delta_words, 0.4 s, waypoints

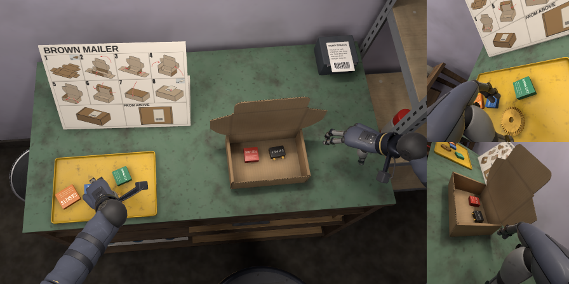R 389 1143 413, -7 100 5, -82 -9 56, 96, tips 15 -12 123, 24 105 124, 7 106 125, -10 40 66, -21 39 60. L -302 1204 288, -1 100 0, 65 1 -76, 71, tips 15 -3 125, 24 -90 125, 6 -90 125, -10 -40 66, -22 -39 59. Base. Camera 1266, 0 93 36, 100 0 0

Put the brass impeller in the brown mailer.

R right 0 close 1t500501500i500500500m500500500r500500500l500500500 L right 3 down 44 near 2 tipaway 0 open 1i500500500m500500500r500500500l500500500 B500500500
